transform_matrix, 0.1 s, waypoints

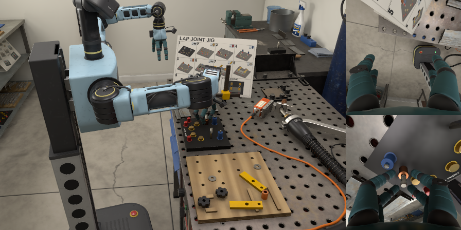R 481 6 44, -8 10 -99, -82 -57 1, 29, tips 18 -23 131, 19 23 131, -19 16 129, -19 -17 129. L 387 418 207, 0 0 -100, 0 -100 0, 112, tips 19 66 131, 19 -66 131, -19 -66 131, -19 66 131. Base. Camera 47 -1071 777, 22 82 -53, 96 -27 -1
right matrix: 0.560 -0.825 -0.076 0.481 -0.819 -0.565 0.102 0.006 -0.127 0.005 -0.992 0.044; gripper: 0.029; thumb: 0.018 -0.023 0.131; index: 0.019 0.023 0.131; middle: -0.019 0.016 0.129; ring: -0.019 -0.017 0.129
left matrix: 1.000 0.000 -0.002 0.387 0.000 -1.000 -0.002 0.418 -0.002 0.002 -1.000 0.207; gripper: 0.112; thumb: 0.019 0.066 0.131; index: 0.019 -0.066 0.131; middle: -0.019 -0.066 0.131; ring: -0.019 0.066 0.131
base: 0.000 0.000 0.000

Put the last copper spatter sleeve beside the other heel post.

right matrix: 0.560 -0.825 -0.076 0.482 -0.819 -0.565 0.102 0.006 -0.127 0.005 -0.992 0.070; gripper: 0.031; middle: -0.019 0.023 0.130; ring: -0.019 -0.024 0.131
left matrix: 1.000 0.000 -0.001 0.387 0.000 -1.000 -0.001 0.418 -0.001 0.001 -1.000 0.208
base: 0.000 0.000 0.001
